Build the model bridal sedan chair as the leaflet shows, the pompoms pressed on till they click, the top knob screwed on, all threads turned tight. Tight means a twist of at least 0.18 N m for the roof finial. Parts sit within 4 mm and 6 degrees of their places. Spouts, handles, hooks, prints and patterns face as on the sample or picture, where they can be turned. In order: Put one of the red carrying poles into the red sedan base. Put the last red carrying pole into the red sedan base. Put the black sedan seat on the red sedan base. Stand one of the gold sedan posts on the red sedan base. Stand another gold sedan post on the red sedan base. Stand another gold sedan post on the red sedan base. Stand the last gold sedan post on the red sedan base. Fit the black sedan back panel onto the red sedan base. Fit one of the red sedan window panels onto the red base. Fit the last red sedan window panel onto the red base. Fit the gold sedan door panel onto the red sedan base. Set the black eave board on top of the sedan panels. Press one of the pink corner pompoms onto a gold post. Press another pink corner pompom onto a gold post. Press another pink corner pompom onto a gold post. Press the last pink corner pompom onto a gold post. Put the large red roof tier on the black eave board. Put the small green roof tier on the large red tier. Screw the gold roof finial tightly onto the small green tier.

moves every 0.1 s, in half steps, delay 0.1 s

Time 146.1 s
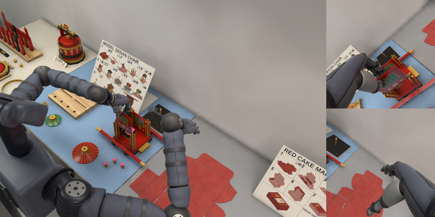C547 R532748442500600500564500577096t515488623i521606624m504606625r487607622l472604602e524740354 L468774495504600503426505432001t514463624i523446625m505449625r490457556l478458551e377737516

hold
L498508501t498491497i500502499m501507496e496496501
L498522501499500498500t498493498i500502500m501506497
L498534501t499493498m500505497r500500501
L498542501t499494499m499504498l501501501
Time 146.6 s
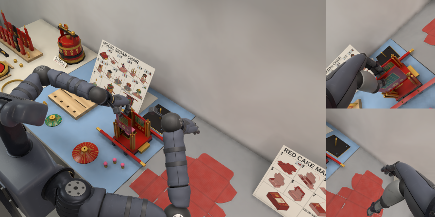C547 R532748442500600500564500577096t515488623i521606624m504606625r487607622l472604602e524740354 L468777495504600502427505432002t514463624i524446625m507449625r490457556l478458551e376739516

L498546501i500501499r500501502
L498552501l501501502
L500556500t500494498m500504498r500501502
L500556500
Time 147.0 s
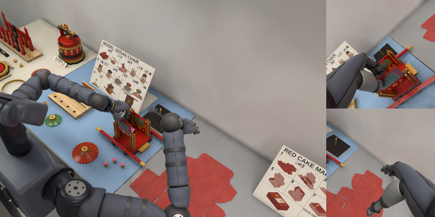C547 R532748442500600500564500577096t515488623i521606624m504606625r487607622l472604602e524740354 L467788495505600502426505432002t514463625i524445625m506448625r490458558l478459553e375745515

L500550500t499495498l500500501e495520497
L499540502r500500501
L500526500
L499510498499500498500
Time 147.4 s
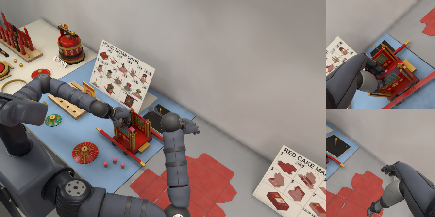C547 R532748442500600500564500577096t515488623i521606624m504606625r487607622l472604602e524740354 L467798496504600502426505432002t515464624i524445625m506448625r490458559l478459554e374749514

L500500500l501500501
hold
hold
L500506500
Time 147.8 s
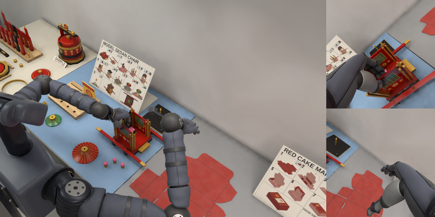C547 R532748442500600500564500577096t515488623i521606624m504606625r487607622l472604602e524740354 L468799496505600502426505432002t514464624i524445625m506448625r490458560l479459555e374750514

L500512500
L500514500
L498514501
L498512501
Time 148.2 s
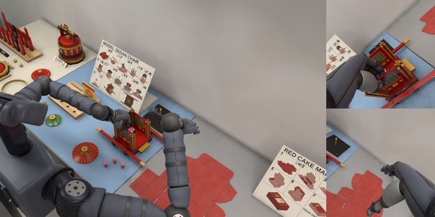C547 R532748442500600500564500577096t515488623i521606624m504606625r487607622l472604602e524740354 L468802496505600502426505433002t514464624i524445625m506448625r490458560l479459555e374751514

L500510500
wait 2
Lt500496499m500502499
L500500500t500499500i500501500m500501500
Lt500501500i500499500m500499500
Lt500502500i500498500m500498500
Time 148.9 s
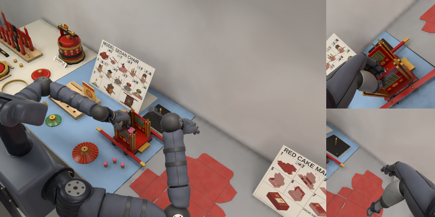C547 R532748442500600500564500577096t515488623i521606624m504606625r487607622l472604602e524740354 L468803496505600502426505432004t514465625i524445625m506448626r490458560l479459555e373752514

Lt500503500i500496500m500497500
Lt500504500i500495500m500496500
Lt500505500i500493500m500490500r500500502l500500502
Lt501503500r500501504l500502503
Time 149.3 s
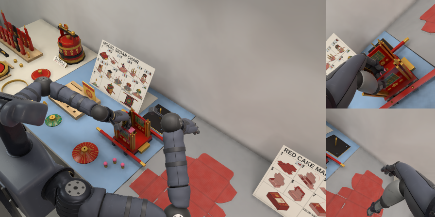C547 R532748442500600500564500577096t515488623i521606624m504606625r487607622l472604602e524740354 L468803496505600502426505432014t514469625i524440625m506442625r490458561l479459555e373752514

Lr500501505
L500496500t500502500i500497501m500497500r500501503l501501502
L500480500t500505500i500495501m500495500r500500502l501500502
L499460502i500495500r500500501
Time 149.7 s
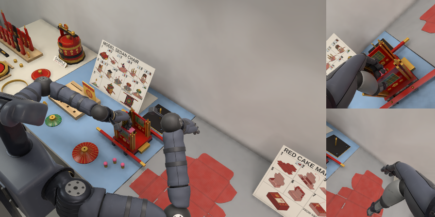C547 R532748442500600500564500577096t515488623i521606624m504606625r487607622l472604602e524740354 L468801496505600502426505433023t515472625i524434626m506434625r490460565l479461559e374751514

L493442510e493466510
L483436521e479458514
L467448547498498501500
L451468570499496502500
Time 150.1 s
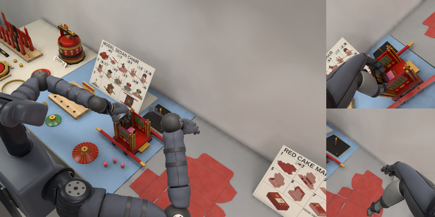C547 R532748442500600500564500577096t515488623i521606624m504606625r487607622l472604602e524740354 L464789501505600502427505432029t515475625i524431625m506432625r490460566l479461559e368744516

L444484580
L442498583500498500500
L442506583498496501500e423492501
L442508581499496502500e433486498
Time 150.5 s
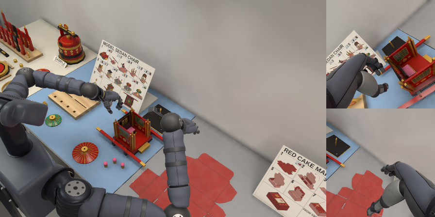C547 R532748442500600500564500577096t515488623i521606624m504606625r487607622l472604602e524740354 L451788519504600501429504430029t515475625i524431625m506432625r490460566l479461559e351742517

L442510581501496502500
L442510583501496502500
L442510583501496502500
L444510582500496500500
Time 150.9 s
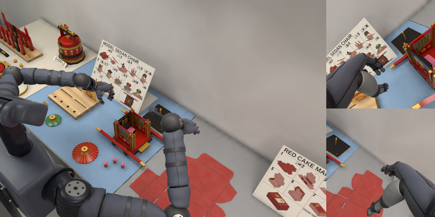C547 R532748442500600500564500577096t515488623i521606624m504606625r487607622l472604602e524740354 L438790537503600501431503428029t515475625i524431625m506432625r490460566l479461559e338740516

L444512580498496501500
L442512581499496502500e464490491
L442510581
L444510580501498502500
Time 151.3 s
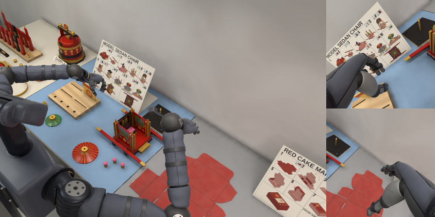C547 R532748442500600500564500577096t515488623i521606624m504606625r487607622l472604602e524740354 L425792555502600500432502426029t515475625i524431625m506432625r490460566l479461559e330739514

L444510580501496502500
L444512582500496500500
L444518580500496500500
L449522570501496502500
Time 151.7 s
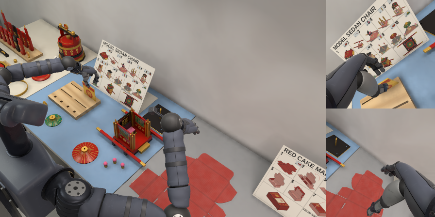C547 R532748442500600500564500577096t515488623i521606624m504606625r487607622l472604602e524740354 L413795573501600500434501425029t515475625i524431625m506432625r490460566l479461559e328740513

L464530550
L480532531
L491520513500498500500
L499506502
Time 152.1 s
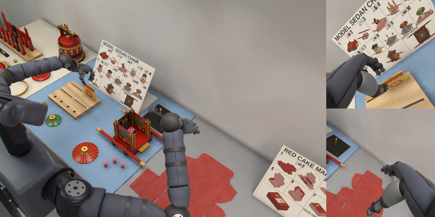C547 R532748442500600500564500577096t515488623i521606624m504606625r487607622l472604602e524740354 L407801581500600500435500424029t515475625i524431625m506432625r490460566l479461559e329742513

hold
hold
hold
L500512500t500494500i500504500m500505500e502496501
L500526500501502502500t500493500i500505500
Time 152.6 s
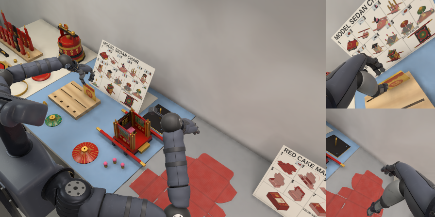C547 R532748442500600500564500577096t515488623i521606624m504606625r487607622l472604602e524740354 L407802581500600500436500424027t515474625i524432625m506433626r490460566l479461559e329742513

L500532500t500493500i500505500m500506500
L499534498500500500500t500494500i500505500m500506500
L500528500t500495500i500505500m500506500
L500520500t500495500i500505500m500506500
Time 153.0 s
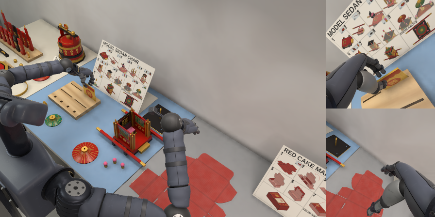C547 R532748442500600500564500577096t515488623i521606624m504606625r487607622l472604602e524740354 L407809581500600500435500424011t515465625i524439625m506441626r490460566l479461559e330744513

Lt500494500i500505500m500506500
Lt500494500i500505500m500506500
Lt500499500i500506500m500501500
Li499506500
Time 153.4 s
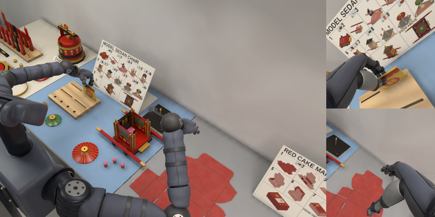C547 R532748442500600500564500577096t515488623i521606624m504606625r487607622l472604602e524740354 L407810581500600500435500424003t515462626i524445626m507445627r490460566l479461559e331744513

Lt500493498i499501499m500504498
Lt501487496i499502498m499506497r500500498l500499499
Lt502483495i499504498m499507497r500500497l500500497
Li499505498m499508497r500500497l501500497
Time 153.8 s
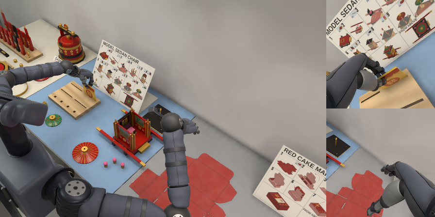C547 R532748442500600500564500577096t515488623i521606624m504606625r487607622l472604602e524740354 L407810581500600500435500424001t515461625i524445626m506446626r490460564l479461558e331744513

L498496501t501486495r500500497l501499497
L498480501i498506497r500500497l501499498
L501460498m500508496r500500497l500500498
L509444489500506500500i499505498r500500497l500500498
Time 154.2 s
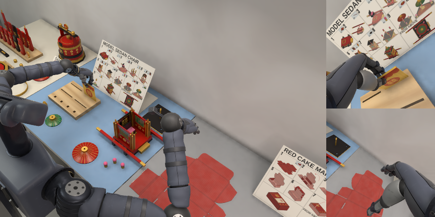C547 R532748442500600500564500577096t515488623i521606624m504606625r487607622l472604602e524740354 L407806581500600500435500424000t515461625i523445625m506446626r490460560l479460555e330743513

L521436478500514500500
L538438458500524500500r500499497l500499498
L555444443502532499500
L563452435501536498500e510484506
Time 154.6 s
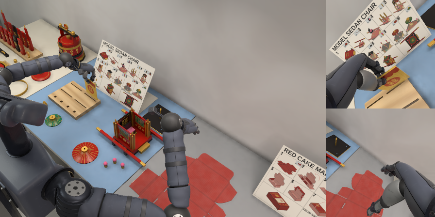C547 R532748442500600500564500577096t515488623i521606624m504606625r487607622l472604602e524740354 L415793572500600501423501436000t515461625i524445625m507446626r490459557l479459552e329740513

L566456432499536498500r499499499l500499499
L566456432499536498500
L566458432499536498500
L564458430499536498500r500499499
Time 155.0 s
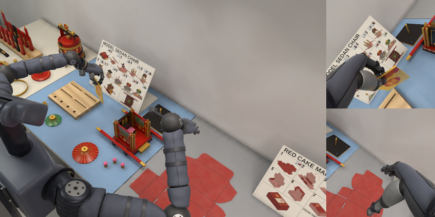C547 R532748442500600500564500577096t515488623i521606624m504606625r487607622l472604602e524740354 L430784557502600501409502459000t515461625i524445625m507446626r490458556l478458551e334737515

L564456432499536498500
L564458432499536498500e544488510
L566458432499536498500e544486508
L566458432499534498500e552490508
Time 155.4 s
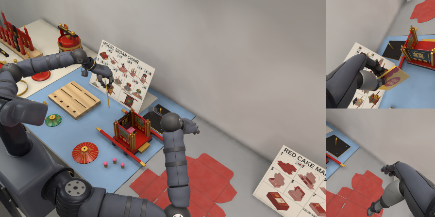C547 R532748442500600500564500577096t515488623i521606624m504606625r487607622l472604602e524740354 L444774542503600501401503486000t515461625i524445625m507446626r490458556l478458551e343735517

L564458432499534498500e556490507
L564456432499536498500e564488505
L564458432499536498500e567490502
L564458432499536498500m498509495r500499500e570488499
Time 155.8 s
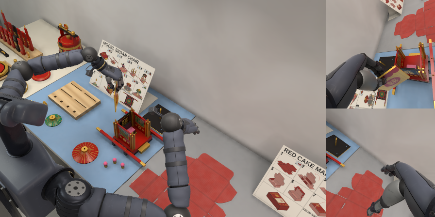C547 R532747442500600500564500577096t515488623i521606624m504606625r487607622l472604602e524739354 L459765527505600500401505513000t515461625i524445625m507446626r490457556l478458551e357733518

L564460432499536498500e576488495
L566458432499536498500e579486492
L566460432499534498500m500508496e583482485
L565472430498534499500e579486480
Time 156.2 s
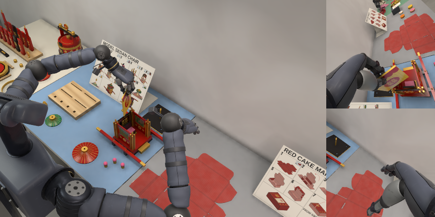C547 R532748442500600500564500577096t515488623i521606624m504606625r487607622l472604602e524740354 L473756512505600498408506539000t515461625i524445625m506446626r490457556l478458551e374729516

L564486430498536499500
L558516440499534498500
L549544451499528498500
L527556470499520498500
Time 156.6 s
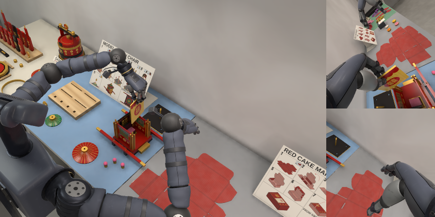C547 R532748442500600500564500577096t515488623i521606624m504606625r487607622l472604602e524740354 L486759499505600496421507561000t515461625i524445625m507446626r490457556l478458551e390731511

L509548489499512498500
L502528499
L498508501
hold
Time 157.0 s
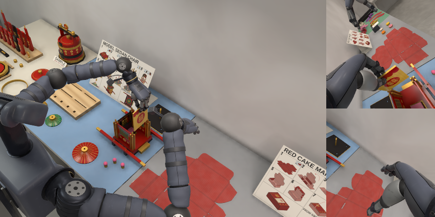C547 R532748442500600500564500577096t515488623i521606624m504606625r487607622l472604602e524740354 L487766497506600495425508565000t515461625i524445625m507446626r490457556l478458551e392735510

hold
L500500500501502502500
L500500500502502501500
L501500498502502501500
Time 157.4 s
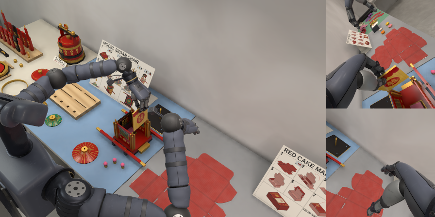C547 R532748442500600500564500577096t515488623i521606624m504606625r487607622l472604602e524740354 L487766497505600496425506566000t515461625i524445625m507446626r490457556l478458551e393735510

L501500496502504501500
L501500496502504501500
L501500498502502501500
L500500500502502501500
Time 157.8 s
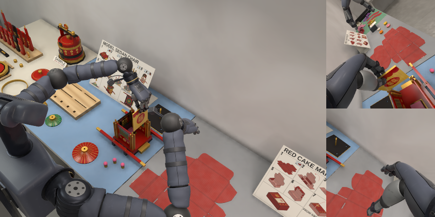C547 R532748442500600500564500577096t515488623i521606624m504606625r487607622l472604602e524740354 L488766497504600497427504568000t515461625i524445625m507446626r490457556l478458551e394735509

L500500500502504501500
L499500498
L499502498501502502500
L499510498501502502500
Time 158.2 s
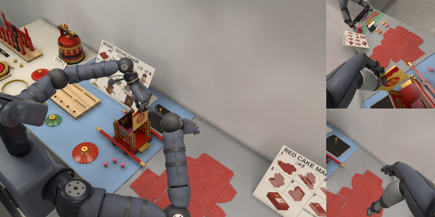C547 R532748442500600500564500577096t515488623i521606624m504606625r487607622l472604602e524740354 L488766496502600499428503569000t515461625i524445625m507446626r490457556l478458551e395734509

L499516498
L500518500
L501516502
L500510500
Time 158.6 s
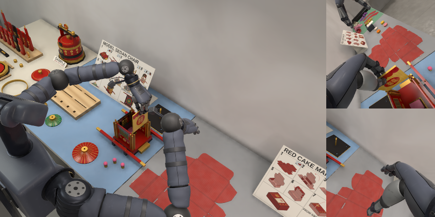C547 R532748442500600500564500577096t515488623i521606624m504606625r487607622l472604602e524740354 L488770497502600499428502570000t515461625i524445625m507446626r490457556l478458551e395736508

hold
hold
hold
hold
L498500501e501492502
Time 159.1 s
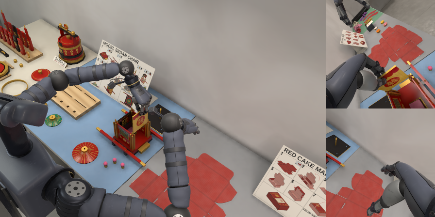C547 R532748442500600500564500577096t515488623i521606624m504606625r487607622l472604602e524740354 L488770496502600499428502570000t515461625i524445625m507446626r490457556l478458551e395736508

L499502502
L499504502
L498504501
L500506500
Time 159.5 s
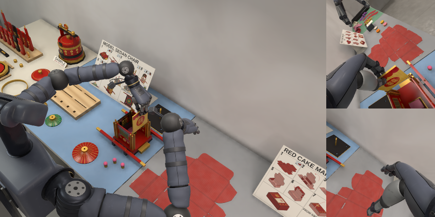C547 R532748442500600500564500577096t515488623i521606624m504606625r487607622l472604602e524740354 L488771497502600499428502570000t515461625i524445625m507446626r490457556l478458551e395736509

L500508500
L499508498
L499508498
L500510500
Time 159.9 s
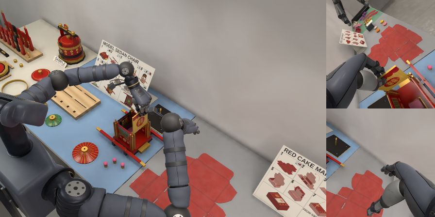C547 R532748442500600500564500577096t515488623i521606624m504606625r487607622l472604602e524740354 L488773496502600499428502570000t515461625i524445625m507446626r490457556l478458551e394737509

hold
L498502501
hold
hold
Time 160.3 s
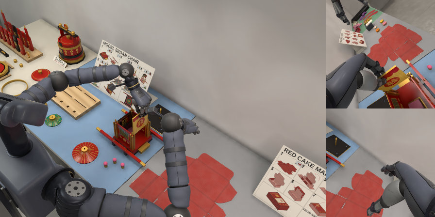C547 R532748442500600500564500577096t515488623i521606624m504606625r487607622l472604602e524740354 L488774497502600499428502570000t515461625i524445625m507446626r490457556l478458551e394738509

hold
L500514500t500488496i499503499m499507496
L500530500502500499500t500490497m499507497
L500540500t500491497i500502499m499506497
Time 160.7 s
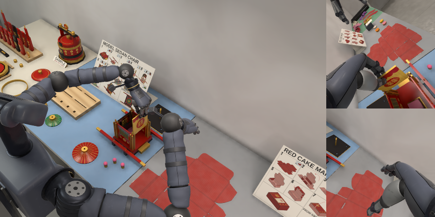C547 R532748442500600500564500577096t515488623i521606624m504606625r487607622l472604602e524740354 L488777497502600499428502570001t515461625i524444625m506446626r490457556l478458551e394739509

L500544500t500492497r500501501l500500501
L499550502m500505498
L498556501t500492498i499502500r500501502l501501502
L500556500t500493498e501522496
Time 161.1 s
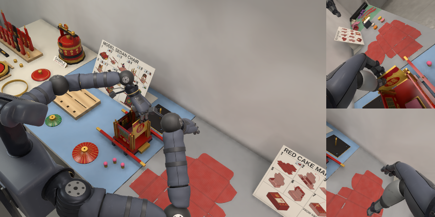C547 R532748442500600500564500577096t515488623i521606624m504606625r487607622l472604602e524740354 L488788497502600499428502570002t515461625i524444625m507446626r490458557l478459552e394745508

L500554500500502500500r500500502
L500544500l500500501
L498534501
L498518501
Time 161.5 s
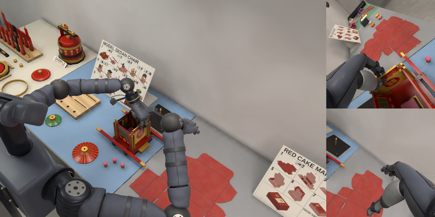C547 R532748442500600500564500577096t515488623i521606624m504606625r487607622l472604602e524740354 L488798497502600499429502570002t515461625i524444626m507446626r490458559l478459554e394750507

hold
Lr500501501
Ll501501501
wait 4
L500498500
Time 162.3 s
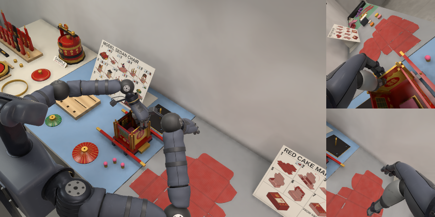C547 R532748442500600500564500577096t515488623i521606624m504606625r487607622l472604602e524740354 L488799497502600499429502570002t515461625i524444626m507446626r490459560l479460555e394750507

hold
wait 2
L500506500
L498512501
L498514501
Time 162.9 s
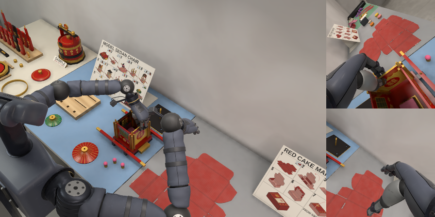C547 R532748442500600500564500577096t515488623i521606624m504606625r487607622l472604602e524740354 L488800497502600499429502570002t515461625i524444626m507446626r490459560l479460555e394751506

L498514501
L500512500
L500510500
L500506500
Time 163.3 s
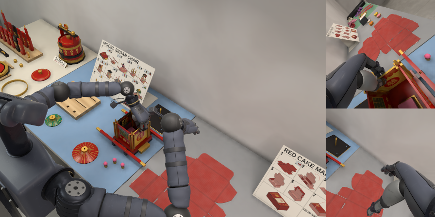C547 R532748442500600500564500577096t515488623i521606624m504606625r487607622l472604602e524740354 L488803497502600499429502570002t515462625i524444626m507446626r490459560l479460555e394752506

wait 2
Lt500495498m499503498
L498498501t500498500i500501500m500501500
Lt500501500i500499500m500499500
Lt500502500i500498500m500498500
L500498500t500503500i500496500m500497500
Lt500504500i500495500m500496500
